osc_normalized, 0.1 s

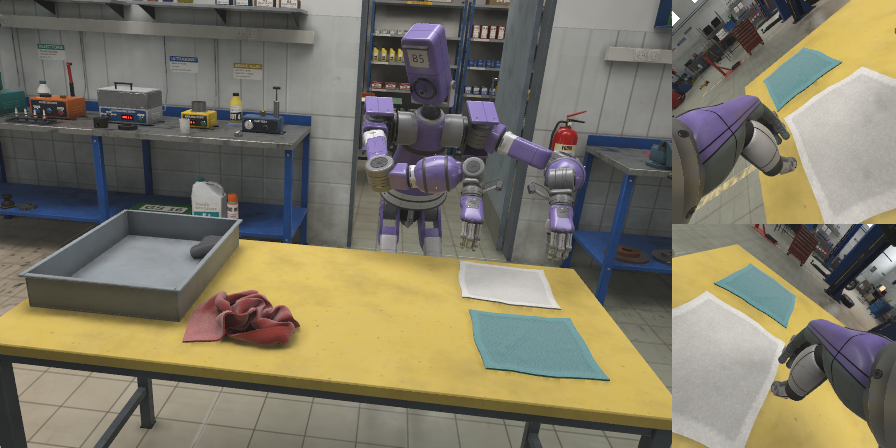R 571 79 906, 1 0 -100, 98 -18 1, 30, tips 15 24 124, 21 69 125, 4 69 125, -13 70 121. L 611 298 906, 1 -1 -100, -99 17 -1, 30, tips 15 -24 124, 21 -69 125, 4 -69 125, -13 -70 121. Base. Camera 2004 -343 1453, -94 1 -33, -1 100 5

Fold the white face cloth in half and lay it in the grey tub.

[0.046, -0.011, -0.110, 0.000, 0.000, 0.000, 0.36, 0.000, 0.000, 0.000, 0.000, 0.000, 0.000, 0.000, 0.000, 0.000, 0.000, 0.000, 0.000, 0.053, -0.007, -0.117, 0.000, 0.000, 0.000, 0.38, 0.000, 0.000, 0.000, 0.000, 0.000, 0.000, 0.000, 0.000, 0.000, 0.000, 0.000, 0.000, 0.000, 0.000, 0.000]
